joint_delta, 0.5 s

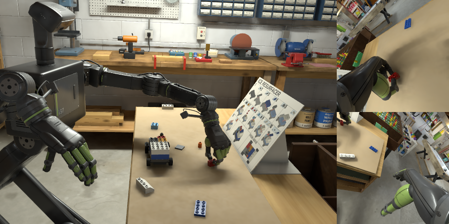R joints 95 100 -68 123 -91 79 -156, 356 -421 187, 0 0 -100, 100 0 0, 96, tips 15 -12 123, 21 106 124, 4 106 125, -13 107 122, -28 104 102. L joints 84 14 -85 49 95 -54 -22, 656 36 21, 0 1 -100, -62 79 1, 3, tips 18 -33 106, 18 -59 108, 7 -43 67, -10 -40 60, -21 -40 54. Torso joints 323. Base. Camera 710 -975 563, -21 92 -33, 97 24 5

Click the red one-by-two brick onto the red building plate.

R501499502500501502501500 L556551489600518464545497t500494497i501509495m500499496r500498496l500499498 B500500500
